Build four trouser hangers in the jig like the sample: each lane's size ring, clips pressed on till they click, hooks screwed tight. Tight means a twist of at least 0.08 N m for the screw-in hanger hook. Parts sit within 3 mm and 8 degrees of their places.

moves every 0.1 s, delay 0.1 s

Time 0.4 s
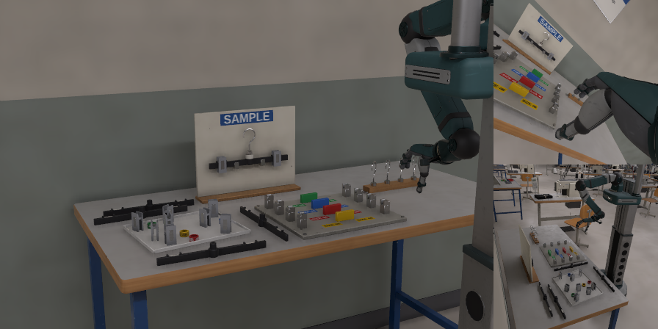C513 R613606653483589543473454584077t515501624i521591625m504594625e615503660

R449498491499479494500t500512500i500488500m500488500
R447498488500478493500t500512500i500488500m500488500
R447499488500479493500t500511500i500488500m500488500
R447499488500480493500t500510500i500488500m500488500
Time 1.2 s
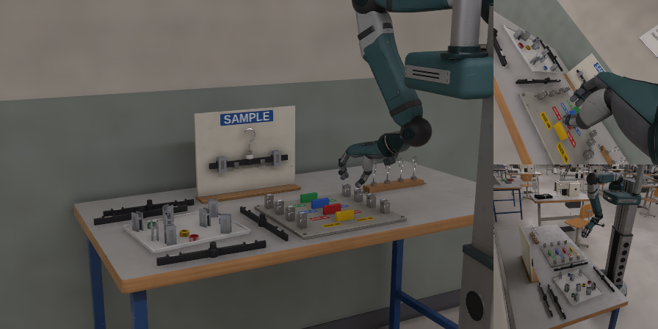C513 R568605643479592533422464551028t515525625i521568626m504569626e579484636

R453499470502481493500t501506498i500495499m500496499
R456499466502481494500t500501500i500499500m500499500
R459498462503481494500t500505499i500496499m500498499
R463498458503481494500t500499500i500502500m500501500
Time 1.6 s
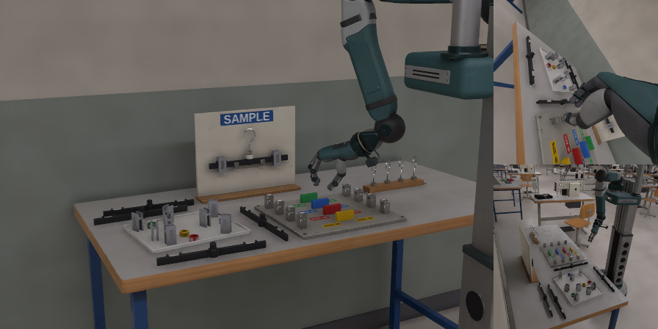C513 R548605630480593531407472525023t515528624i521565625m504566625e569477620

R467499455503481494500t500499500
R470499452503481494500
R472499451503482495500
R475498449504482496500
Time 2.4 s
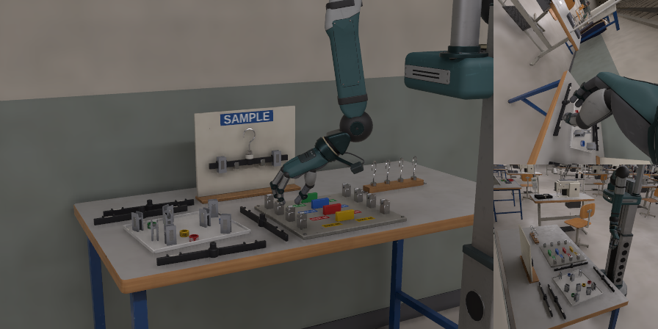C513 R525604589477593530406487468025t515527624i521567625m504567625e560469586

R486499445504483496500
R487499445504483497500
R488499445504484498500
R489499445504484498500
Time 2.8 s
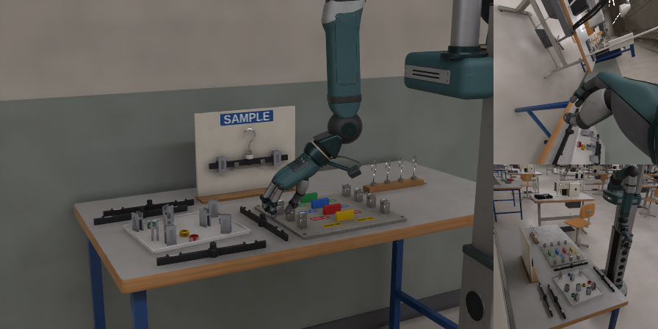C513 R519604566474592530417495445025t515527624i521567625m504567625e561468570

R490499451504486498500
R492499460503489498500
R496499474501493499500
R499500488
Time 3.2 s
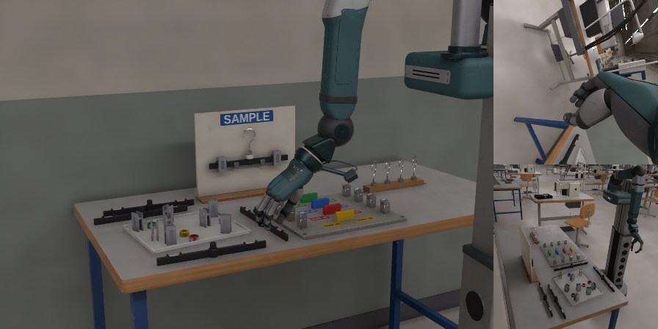C513 R515604550472591530427500432025t515527624i521567625m504567625e563467560

hold
hold
R501499499500500500500
hold
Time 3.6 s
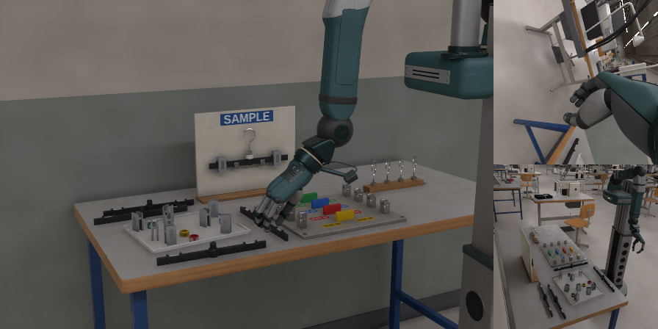C513 R515604549472591530427500431025t515527624i521567625m504567625e563467559

R500500500 B501500500
B506500497
B516500492
B527500486
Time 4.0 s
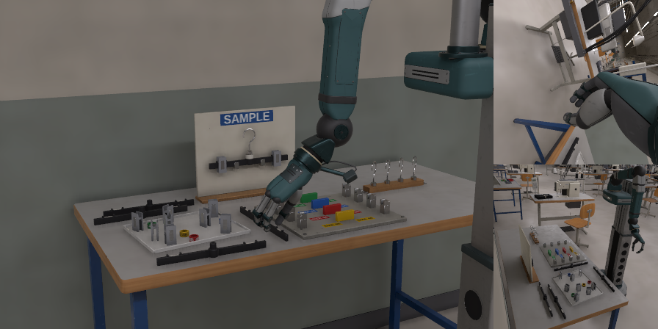C513 R514604552472591531427500432025t515527624i521567625m504567625e562467563

B537499480
B545499475
B553499473
R501500501 B559498470
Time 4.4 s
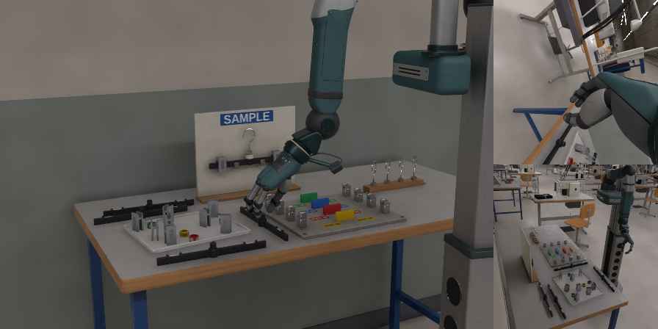C513 R510604581474591532422500437025t515527624i521567625m504567625e559467587

B564498467
B566498467
B567498466
B565498466
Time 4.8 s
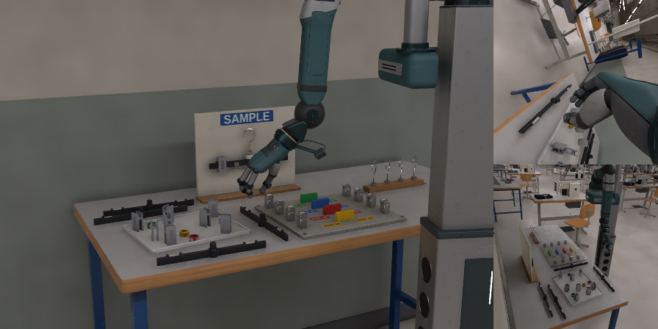C513 R507604623478591535416500446025t515527624i521567625m504567625e556467625

B563498468
B560498470
B553499473
B545499478
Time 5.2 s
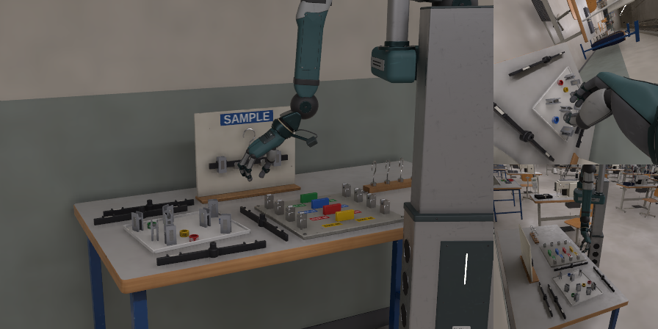C513 R508604662481591536411500454025t515527624i521567625m504567625e557467658

R500499498 B537499481
B527499486
R500500499 B516500492
hold
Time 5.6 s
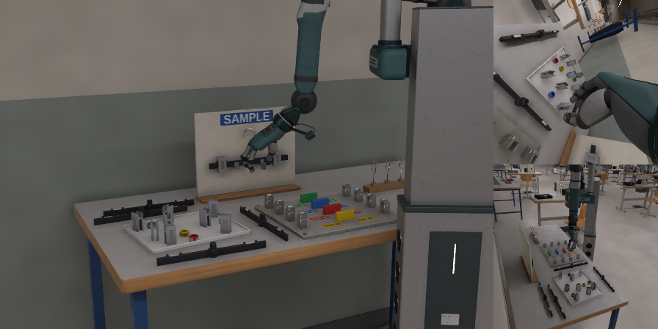C513 R510604680482591537409500458025t515527624i521567625m504567625e559467674

hold
hold
hold
hold
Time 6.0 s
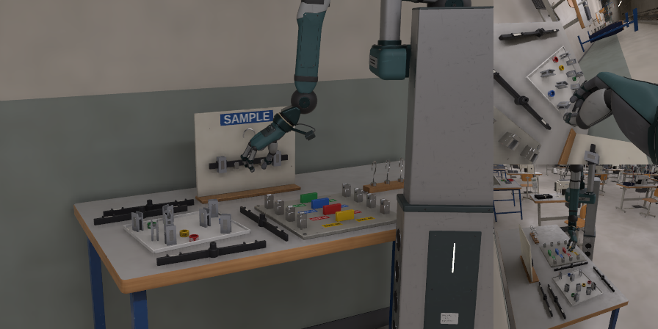C513 R510604679482591537409500458025t515527624i521567625m504567625e559467674

R500502500
R500507499e500508500
R500514499e500515500
R500521500e500521500
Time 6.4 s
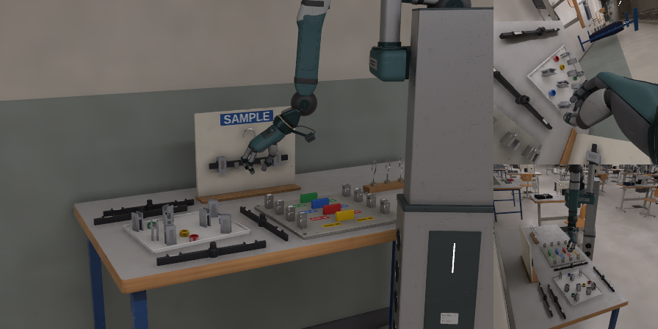C513 R510607679483591537409500458025t515527624i521567625m504567625e559471674

R500526500e499526500
R500525500e499525500
R500521499e500521500
R500520500e500521500
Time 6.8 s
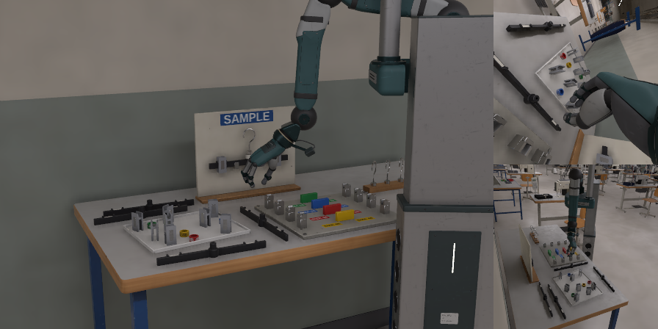C513 R510618679482591537409500458025t515527624i521567625m504567625e558482674

R500520500e500520500
R500519500e500519500
R501519499e500519500
R501519500e500519500
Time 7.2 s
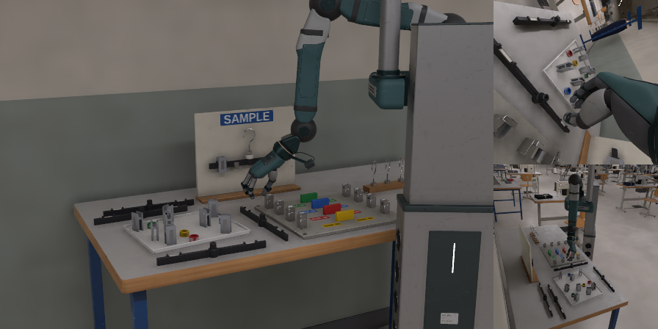C513 R510627679482591537409500458025t515527624i521567625m504567625e558490674

R500518500e500518500
R500515500e501516500
R500510500e502510500
hold
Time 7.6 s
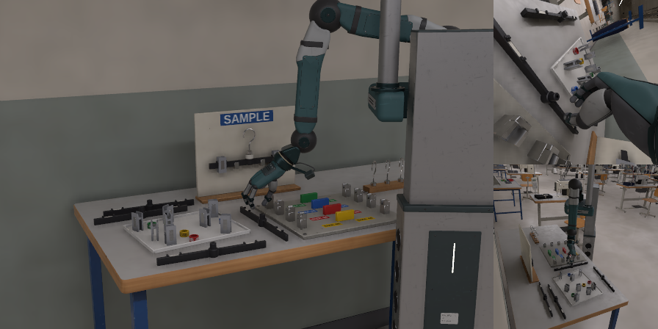C513 R510633679482591537409500458025t515527624i521567625m504567625e559497674

hold
hold
hold
hold
hold
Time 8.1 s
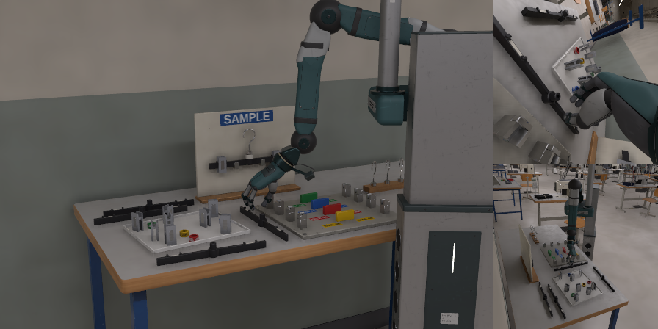C513 R510633679482591537409500458025t515527624i521567625m504567625e559497674

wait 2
R500513499
R499525499
R499524499
R500517499
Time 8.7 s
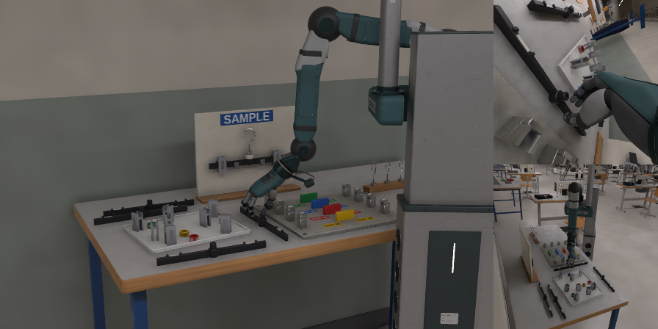C513 R509641679483591537409500458025t515527624i521567625m504567625e557504674

R500509499
hold
R500501500500500500500
hold
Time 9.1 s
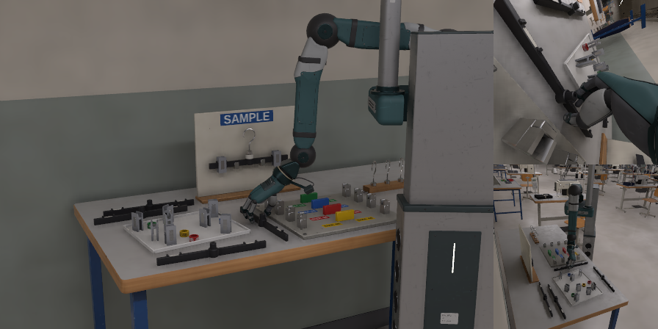C513 R509644679482591537409500458025t515527624i521567625m504567625e557507674

hold
Rt500504500i500496500m500496500
hold
Ri500496500m500495500
Rt500503500i500496500m500495500
Ri500496500m500496500
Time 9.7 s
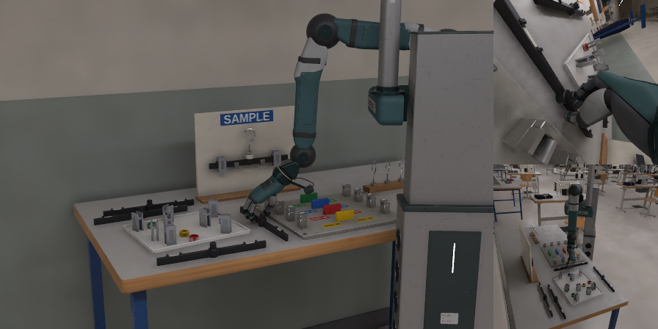C513 R509644679482591537409500458017t515531624i521563625m504562625e557507674

Rt500503500i500496500m500495500
Rt500503500i500495500m500495500
Rt500503500i500495500m500495500
R501500500t499503500i500495500m500495500
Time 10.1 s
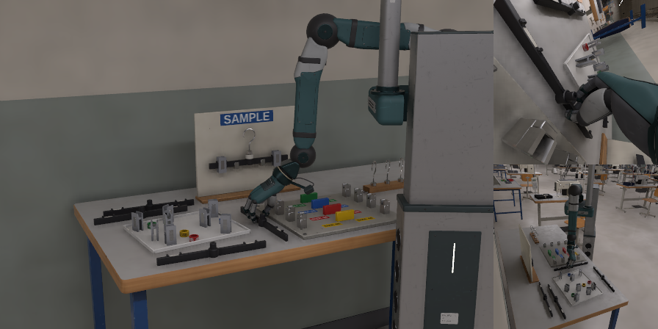C513 R509644679482591537409500458008t516534624i521558625m504556625e557507674

Rt499499500i500495500m500500499
Rt499500500i500496500m500499500
Rt501507498i500496498m500497499
Rt502514495i499493496m500495498
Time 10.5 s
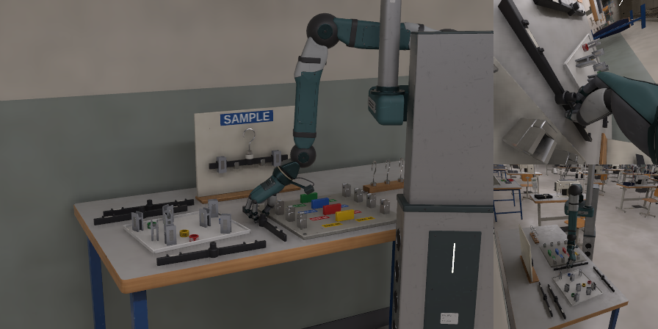C513 R509643679482591537409500458006t515533624i521554626m504555625e557507674

Rt502518494i499491495m500494497
R500498500
R500488500
R500477502i500490496
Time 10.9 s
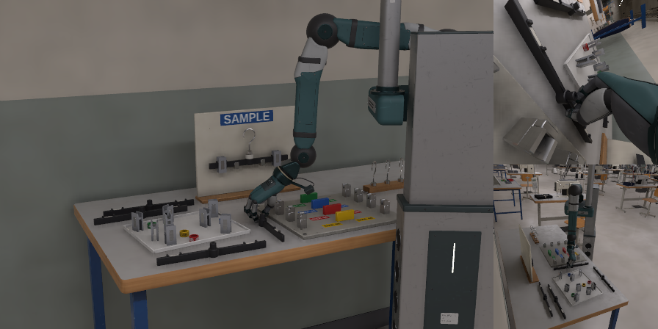C513 R510643679483591537409500458003t516536624i521554625m504553625e557505674

R500471515500504500500
R502471531499508500500
R503477545499511499500
R503483553499513499500
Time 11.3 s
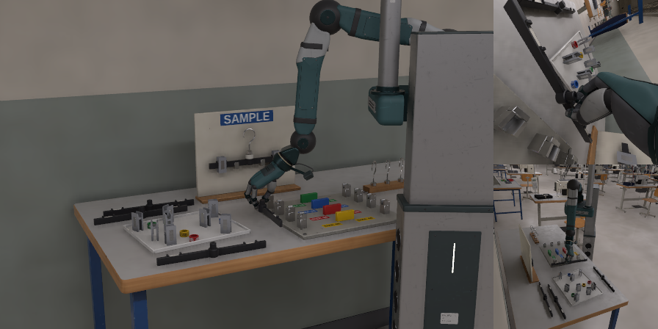C513 R510631688485592538406499465003t516536624i522554625m504553625e561494681

R503485556499513500500
R503486556499513500500
R503488548499511499500
R503491537499508500500
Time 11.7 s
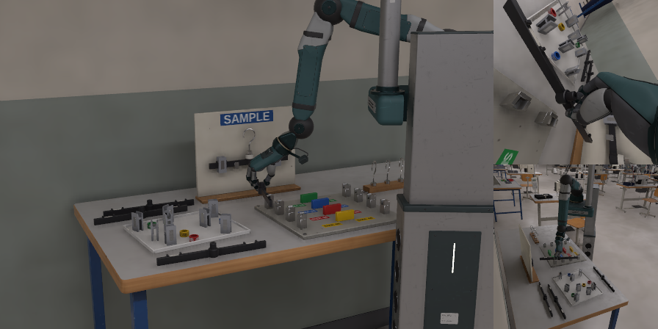C513 R512625711493592538401499484003t516536624i522554625m504553625e565489693

R502495521500505500500
hold
hold
hold
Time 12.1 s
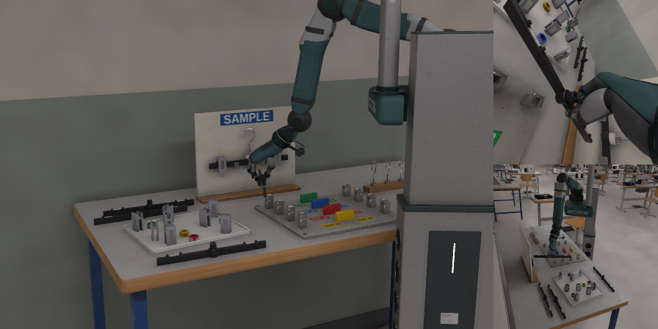C513 R513623718496593537401500489003t516536624i522554625m504553625e567488696

hold
R501500501
B497500497
B491500491
B484500483
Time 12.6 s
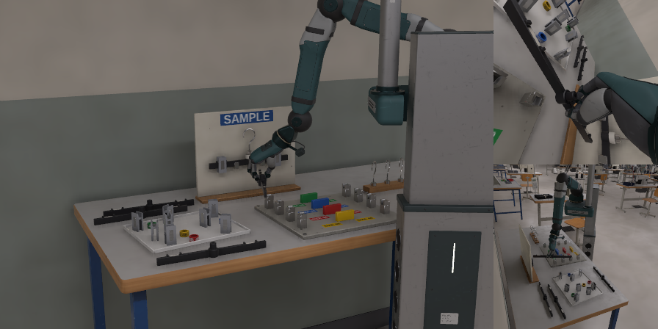C513 R513623718496593537400500490003t516536624i522554625m504553625e567489696

B477500476
R500499500 B471501470
B464501463
B459501457
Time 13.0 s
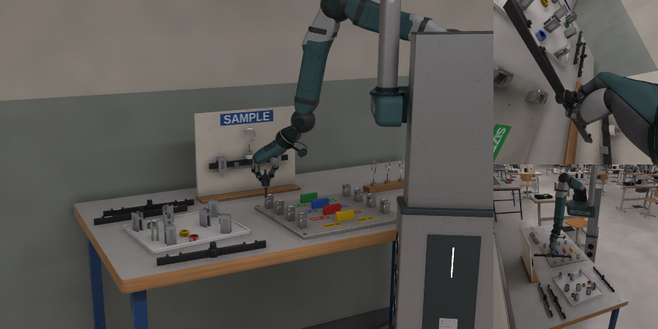C513 R518623718499593538400500498003t516536624i522554625m504553625e570488690

B454502451
R501499500 B449503444
B444503441
B440503438
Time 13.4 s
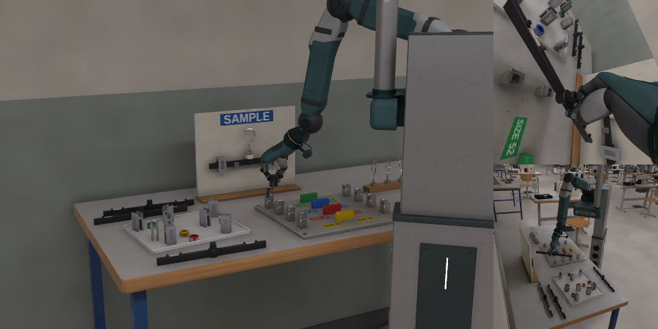C513 R526623716505593538401500514003t516536624i522554625m504553625e573488679

B436504433
B433504428
B431505426
R500500500 B429505424
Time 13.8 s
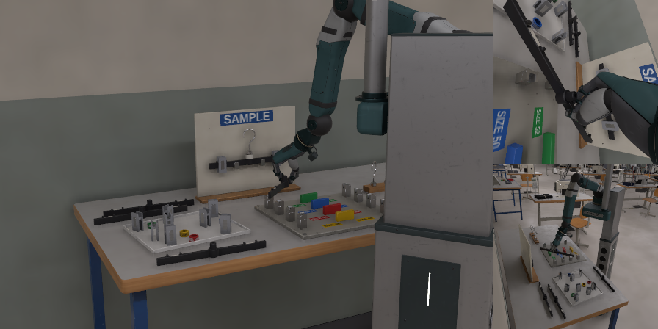C513 R536623710513593536406500534003t516536624i522554625m504553625e575488665

B428505425
B427505424
B428505423
B428506424
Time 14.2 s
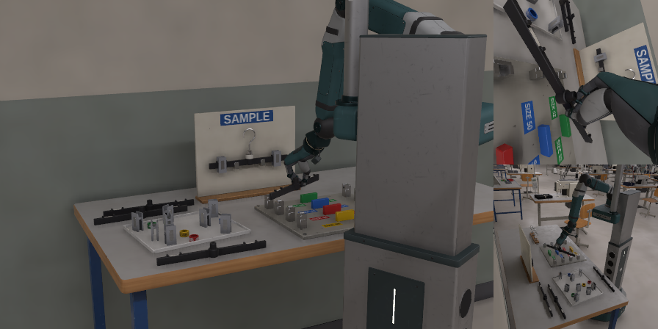C513 R546623701521592532417500555003t516536624i522554625m504553625e573488648

B430505425
B432505429
B434505431
B437505434
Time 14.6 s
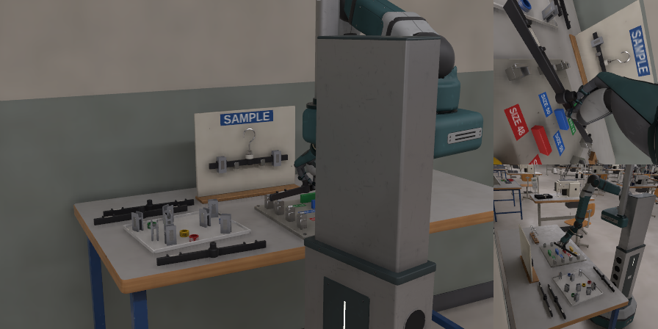C513 R553623692528592526432500573003t516536624i522554625m504553625e567488634

R500500500 B441504439
B445504444
B450503448
B455503453
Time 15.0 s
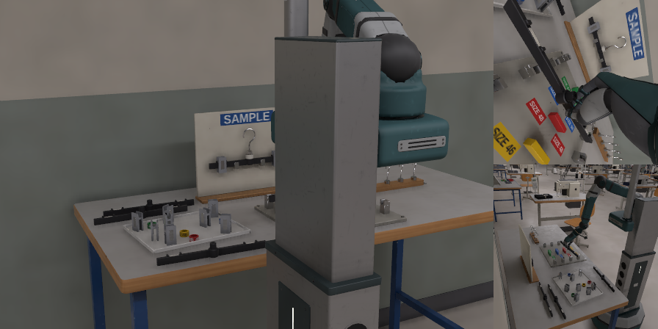C513 R557623682532592521447500585003t516536624i522554625m504553625e560488623

R500500500 B461503459
B466502466
R500500500 B472502475
R499500500 B479501482
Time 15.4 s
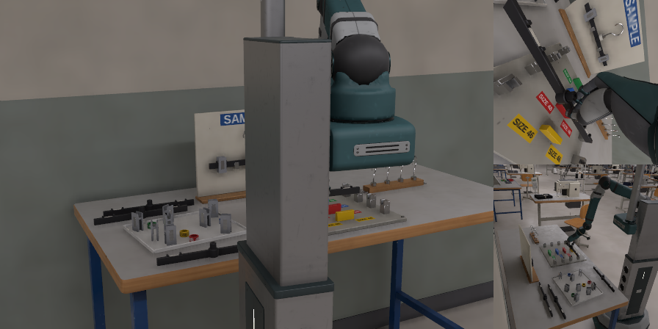C513 R559623676534593516458500591003t516536624i522554625m504553625e556488617

B486501489
R500500501 B492501494
hold
hold
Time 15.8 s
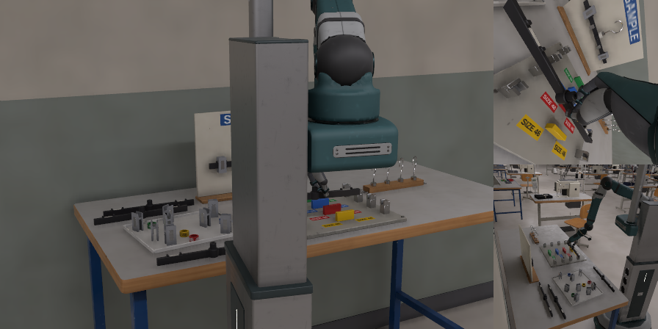C513 R558623674535593515460500592003t516536624i522554625m504553625e553489616

hold
hold
hold
hold
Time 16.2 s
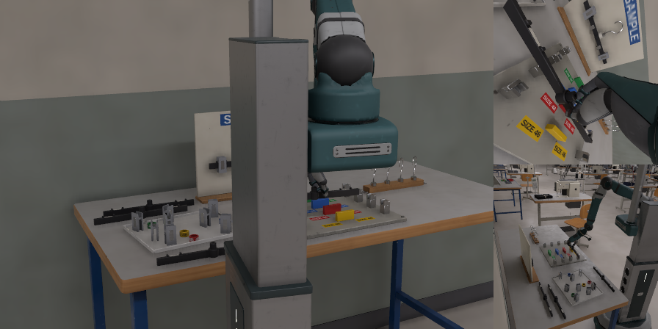C513 R558623674535593515460500592003t516536624i522554625m504553625e553489616

hold
Rt500515495m501494497
hold
hold
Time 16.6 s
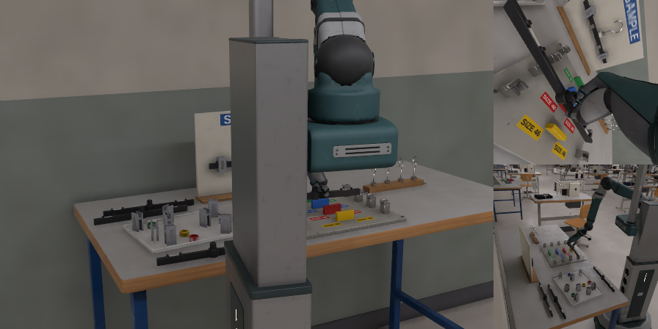C513 R558623674535593515461500592003t516536624i522554625m504553625e553489616

R500500517500499499500 B500500500
R500500535501498499500
R500500546501498498500
R500499551501497498500
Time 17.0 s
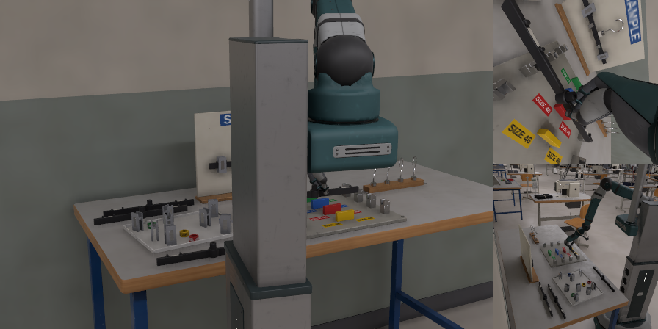C513 R559623684536592516459500591003t515536624i522554625m504553625e553493618

R500499553502497498500
R500499553502497498500
R499499553502497498500
R499499552502497498500
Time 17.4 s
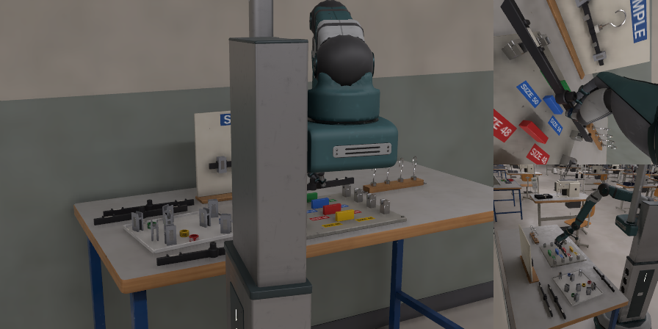C513 R560623707538590519455500589003t515536624i522554625m504553625e553505621

R499499544502498498500
R499499533502498499500
R499499517
R499499505
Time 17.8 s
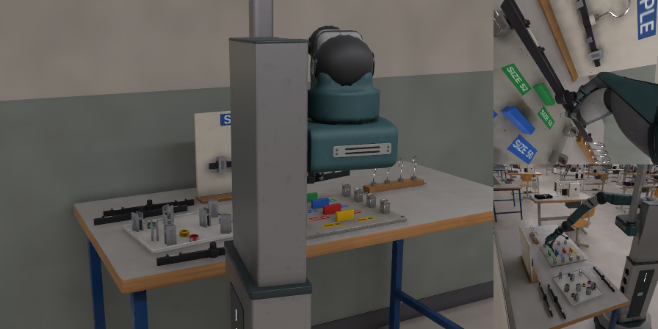C513 R560623724540589522453500588003t515536624i522554625m504553625e553517622

hold
hold
hold
hold
hold
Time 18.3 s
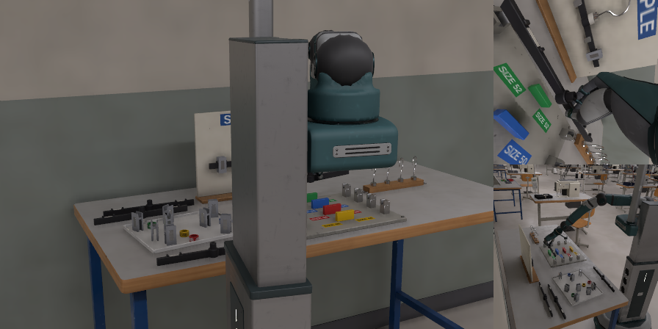C513 R560623725540589522453499588003t515536624i522554625m504553625e553517622

R498501500499501501500
R497505501498501502500
R498512501
R500517500
R500516500500500500500t501516494
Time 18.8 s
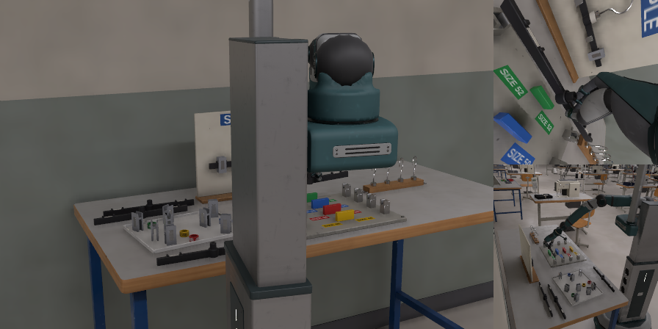C513 R559627725539590520454500589003t515536624i522554625m504553625e552523622

R500512500
R498508499
R497506498
R498505499
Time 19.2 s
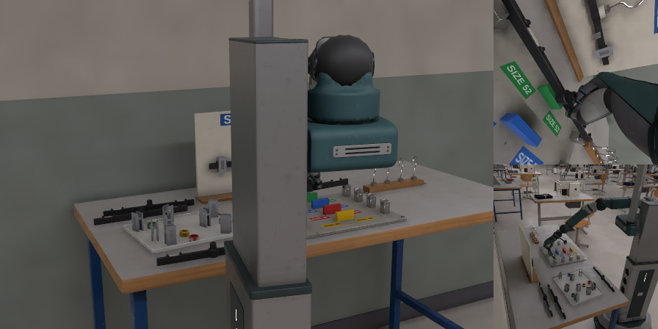C513 R559632725539590520454500589003t516536624i522554625m504553625e552527622

R499506499
R499504499
hold
hold
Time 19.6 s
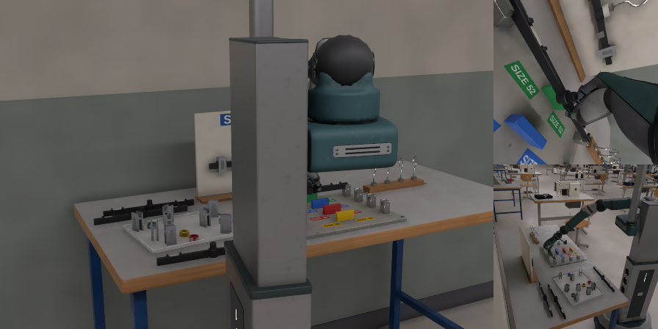C513 R559634725539590520454500589003t515536624i522554625m504554625e552529622

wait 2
Rt501508497i499495498m500497498
Rt501500500i500499500m500499500
Rt500498500i500502500m500502500
Rt500496500i500504500m500504500
Rt500491500i500511500m500510500
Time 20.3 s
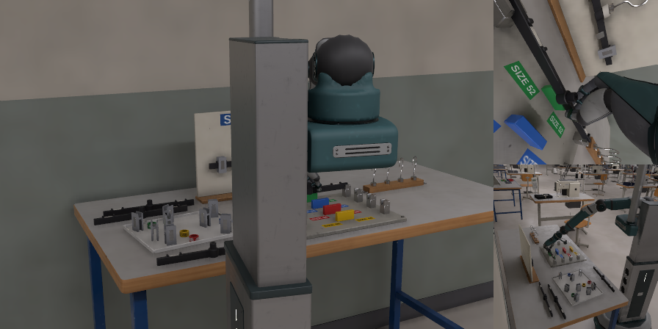C513 R559634725539590520453500589007t515534624i522556625m504555625e552529622

R500500500i500511500m500512500
Rt500496500i500507500m500508500
hold
hold
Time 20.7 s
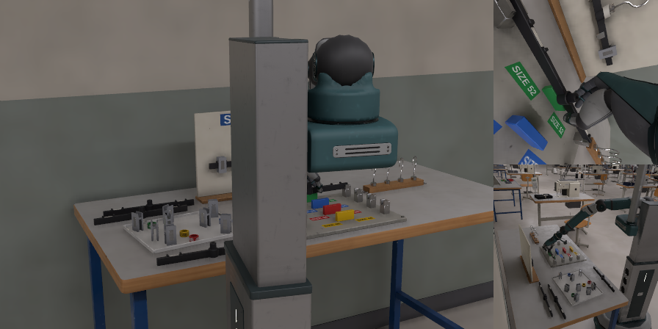C513 R558634725539590520453500589025t515526624i522566625m504567625e552529622

hold
R500495500
R500486500
R503479493500501501500
R507476482499503502500
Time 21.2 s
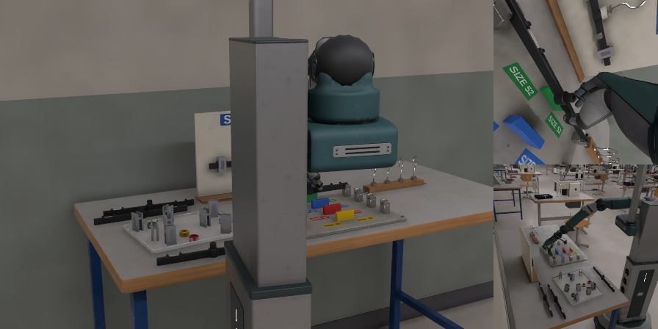C513 R559630725538590520454500589025t515526624i522566625m504567625e552522622

R512482468499505503500
R518494456498508504500
R521503450498509505500
R522505448498510505500
